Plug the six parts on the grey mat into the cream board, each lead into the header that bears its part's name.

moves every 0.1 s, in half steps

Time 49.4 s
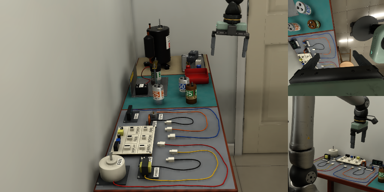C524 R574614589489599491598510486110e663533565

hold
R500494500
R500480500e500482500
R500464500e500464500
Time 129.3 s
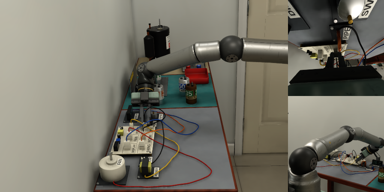C524 R487668557493570428600500491013e572601570

R498532490
hold
R498522494
R500514498502500498500
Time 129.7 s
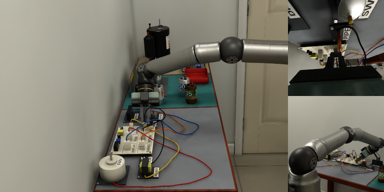C524 R487668557494569428600500491013e572602570

R500506498
R500500500500500500500
R500498500
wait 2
R500500500500500500514
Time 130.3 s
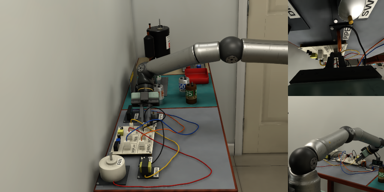C524 R487668557494569428600500491013e572602569

hold
hold
R500502500
hold
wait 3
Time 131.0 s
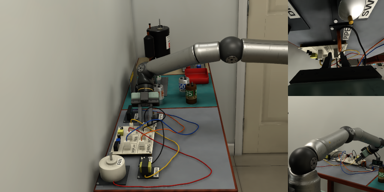C524 R487668557494569428600500491027e572602569

R506472510
R511442519502498502500
R524422507510490508500
R535422487521480517507
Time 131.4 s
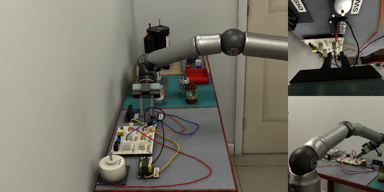C524 R489658559494571430600503494027e574592567

R535436475535466528500
R529456477546456536505e538418408
R523470477550450540500e544430402
R523474477550450540505e552436404
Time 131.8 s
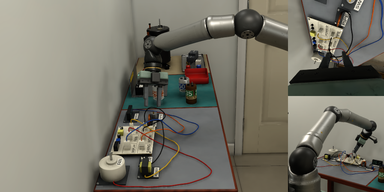C524 R496646554491588453593525528039e582572548

R519478477550450540500
R517478475550450540506
R515480475552450540500
R513484475552450540505
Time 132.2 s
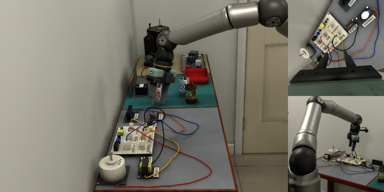C524 R500642549474595482564531570050e597559530

R511488474550452540500
R509490476548452540505
R507494478546454538500e557466468
R507500482543460534500
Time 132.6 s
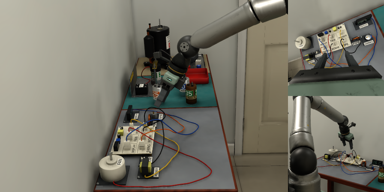C524 R502640543449586501526514596060e611550521

R505508486531472525500
R502512490519482517500
R500510494510490508500
hold
